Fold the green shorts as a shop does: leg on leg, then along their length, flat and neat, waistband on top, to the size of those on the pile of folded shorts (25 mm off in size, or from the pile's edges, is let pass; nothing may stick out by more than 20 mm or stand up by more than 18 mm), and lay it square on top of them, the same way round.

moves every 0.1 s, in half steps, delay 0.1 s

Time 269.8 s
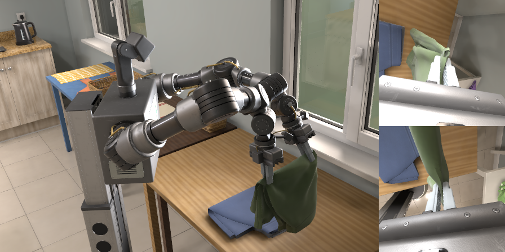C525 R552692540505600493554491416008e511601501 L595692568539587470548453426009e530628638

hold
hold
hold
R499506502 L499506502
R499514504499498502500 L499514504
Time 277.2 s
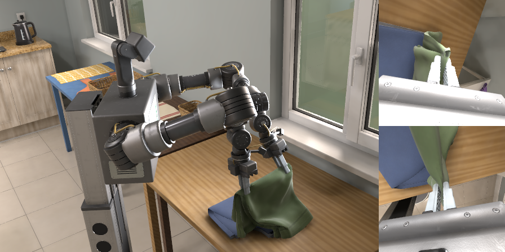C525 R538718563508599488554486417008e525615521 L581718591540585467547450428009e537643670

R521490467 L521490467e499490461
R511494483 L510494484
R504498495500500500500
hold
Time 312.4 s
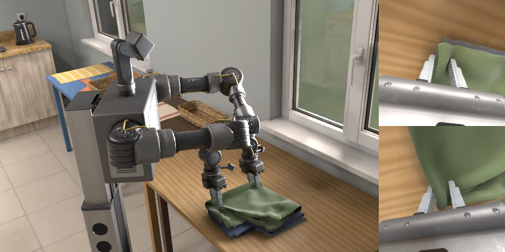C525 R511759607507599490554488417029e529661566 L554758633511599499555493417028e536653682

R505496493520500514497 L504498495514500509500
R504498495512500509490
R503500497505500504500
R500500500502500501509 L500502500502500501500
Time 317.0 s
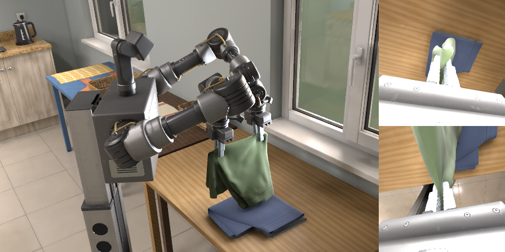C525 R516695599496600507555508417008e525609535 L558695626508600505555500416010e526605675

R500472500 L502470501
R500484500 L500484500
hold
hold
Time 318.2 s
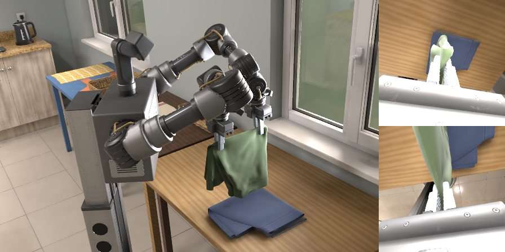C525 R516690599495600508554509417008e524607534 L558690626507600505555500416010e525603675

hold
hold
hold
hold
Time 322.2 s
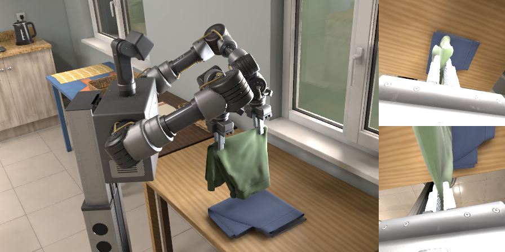C525 R516690601495600508556509418008e526607537 L558690629507600505557500418010e522603678

L499498508 B500500554
R498498506 B500500564
B500500570
B500500573
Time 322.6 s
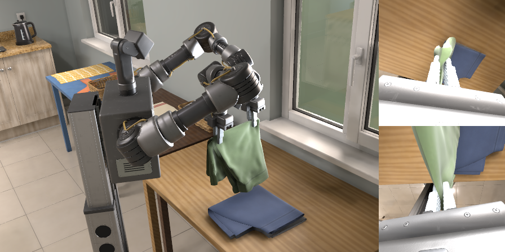C525 R515690617494600507569509428008e536607557 L552690652506600506570500428010e507603695

L498498499 B500500571
B500500566
B500500557
B500500545
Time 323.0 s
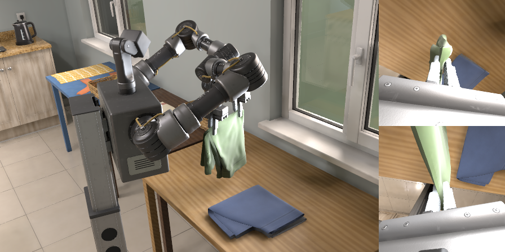C525 R510690635493600505582509444008e543607580 L539690677505600507583500444009e487603710

L501498496 B500500532
B500500515
R502500494 L502498494
L502500494
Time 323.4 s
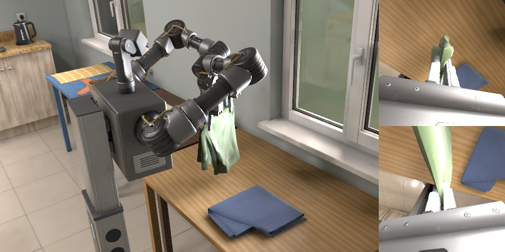C525 R507690642493600504586509451008e544607587 L532690686505600507587500451009e480603713

hold
hold
R497498501 L499498502
hold
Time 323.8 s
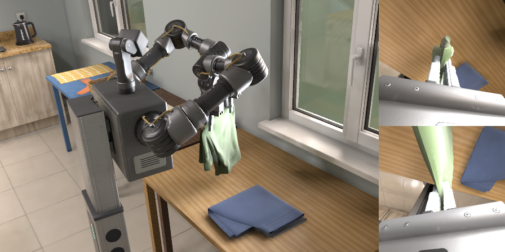C525 R507690642492600505586509450008e544607587 L533690685504600508587500451009e481603713

hold
hold
hold
hold
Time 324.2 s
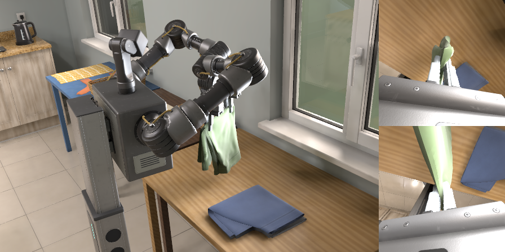C525 R507690642492600505586509450008e544607587 L533690685504600508587500451009e481603713

hold
hold
hold
hold
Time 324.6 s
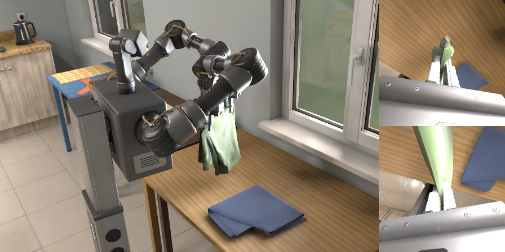C525 R507690642492600505586509450008e544607587 L533690685504600508587500450009e481603713

hold
hold
hold
hold
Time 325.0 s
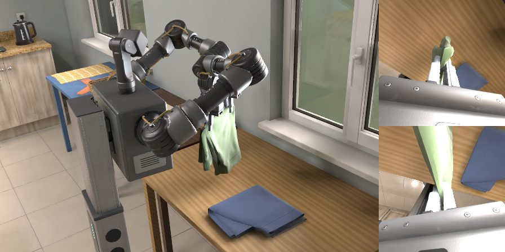C525 R507690642492600505586509450008e544607587 L533690685504600508587500450009e481603713

hold
hold
hold
hold
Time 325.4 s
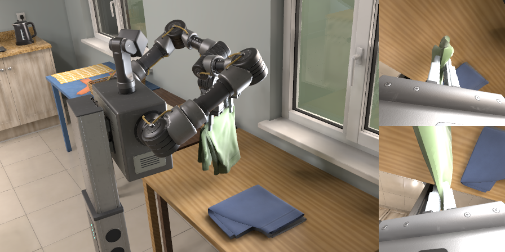C525 R507690642492600505586509450008e544607587 L533690685504600508587500450009e481603713

hold
hold
hold
hold
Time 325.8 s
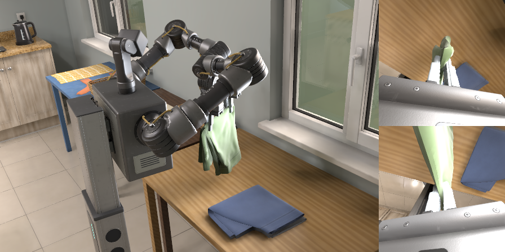C525 R507690642492600505586509450008e544607587 L533690685504600508587500450009e481603713

hold
hold
hold
hold
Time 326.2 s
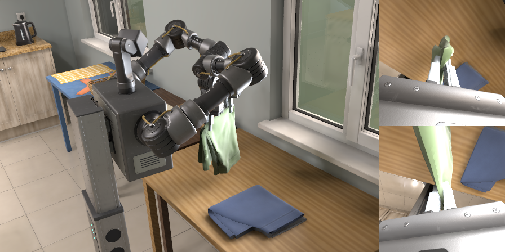C525 R507690642492600505586509450008e544607587 L533690685504600508587500450009e481603713

hold
hold
hold
hold
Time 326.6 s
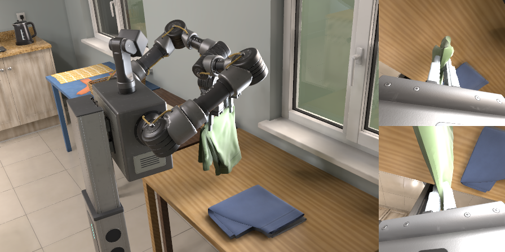C525 R507690642492600505586509450008e544607587 L533690685504600508587500450009e481603713

hold
hold
hold
hold
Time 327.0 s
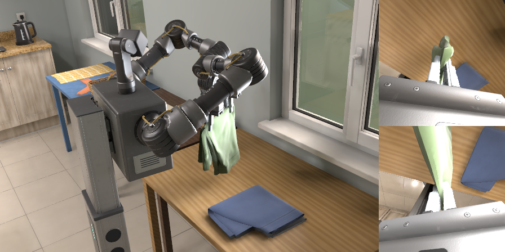C525 R507690642492600505586509450008e544607587 L533690685504600508587500450009e481603713

hold
hold
hold
hold
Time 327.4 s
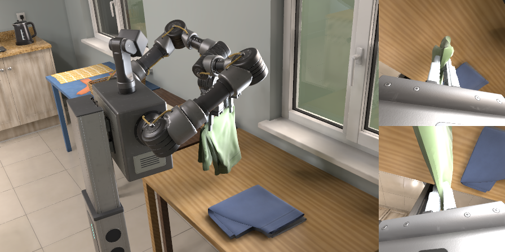C525 R507690642492600505586509450008e544607587 L533690685504600508587500450009e481603713

hold
hold
hold
hold
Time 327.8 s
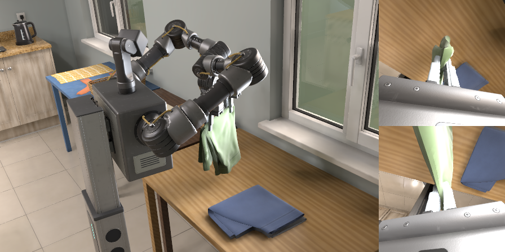C525 R507690642492600505586509450008e544607587 L533690685504600508587500450009e481603713

hold
hold
hold
R492500510501502503500 L497500508500502500500
R485502522503506503500 L494502517498506499500
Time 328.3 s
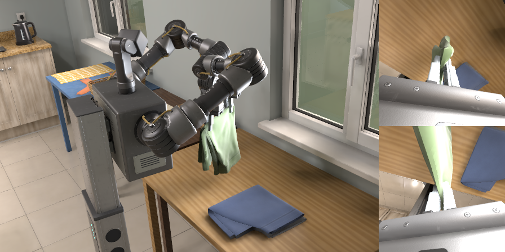C525 R507690642492600505586509450008e544607587 L533690685504600508587500450009e481603713

R475504538504510506500 L489502530499510497500
R468504552505512508500 L485504541499512497500
R460504562507514509500 L480506548499514497500
R456506569507516509500 L479508552497516497500
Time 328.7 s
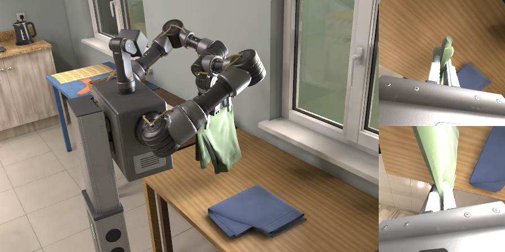C525 R502691650488599508582514445008e543609591 L531691691506600507583499445009e478604718

R456508569509516512500 L479508552497518497500
R457510570509516512500 L479508552497518497500
R457510570509518512500 L479510552499518497500
R457510570509518510500 L481510551499518497500
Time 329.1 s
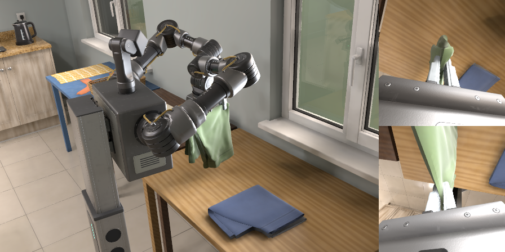C525 R494692663483597515574523437008e540614601 L527692701509600504576496435009e471605727

R457512570511516510500 L480510550497516497500e460506541
R457512570512516509500 L478512549495516496500e458508540
R457514570512516509500 L477512551495516496500
R457516570512516509500 L477514551495516496500
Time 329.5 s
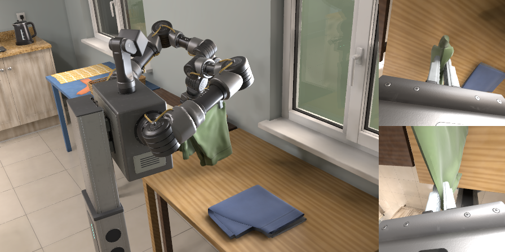C525 R486695677479595523565531431008e536619610 L523695711511599500568493427010e463607735

R459516570512516509500 L478516549495516496500
R460518568512516509500e471524538 L476518547495516496500
R463518565510516508500e472524535 L477518545495514496500
R466516558510514508500 L479516539497512497500
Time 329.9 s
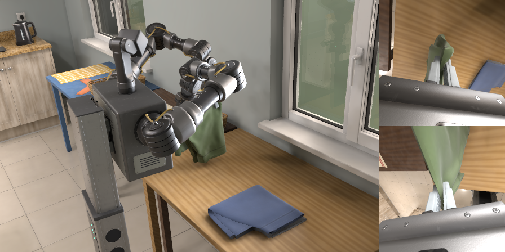C525 R477699692476591533554540426008e529626620 L518699722514599495559488420010e452612745

R473512545509510505500 L485512531497510497500
R482508532507508505500 L490508522499508497500
R491504514
hold
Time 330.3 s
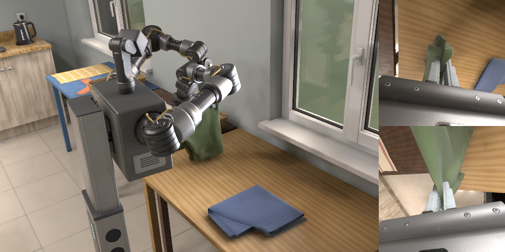C525 R473701699475589537549545425008e526629623 L515701727515599493554486417010e448614748

L501498498
hold
hold
hold
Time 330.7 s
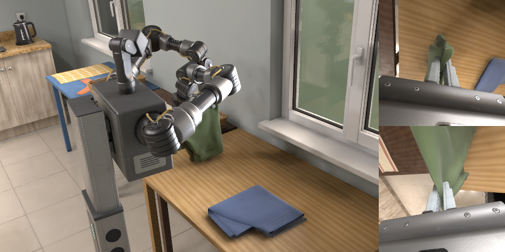C525 R473701699475589538549545425008e526630623 L515701727515599493554486417010e448614748

R503506492 L505506493
R508512484 L510512484
R517520472498500499500 L519520473
R524524464496500499500 L525524462
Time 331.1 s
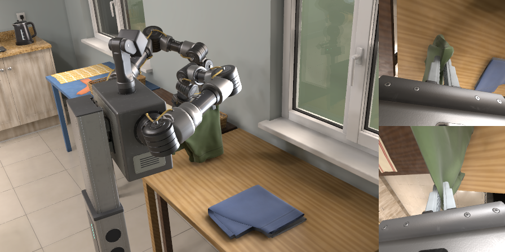C525 R475703697475589537549545425008e528631622 L517703724515599493554486417010e451615747

R530526453495500496500 L530526453
R534524447495500496500 L534524447502500501500
R536520443493500495500 L538520444504500501500e561500461
R537520441493500495500 L538518444504500501500
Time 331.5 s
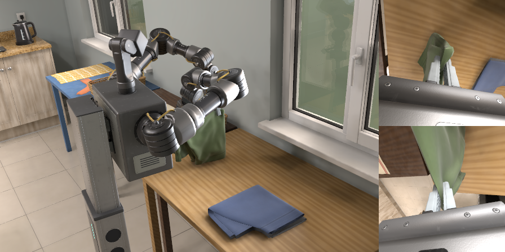C525 R481708687478591534550541424008e534633617 L523708715514599494554488417010e461617742

R533522444493500495500 L534520447504500501500
R532528448492500497500 L531526450
R530532453492500497500 L530532453502500501500
R530536453492500497500 L529536455502500501500
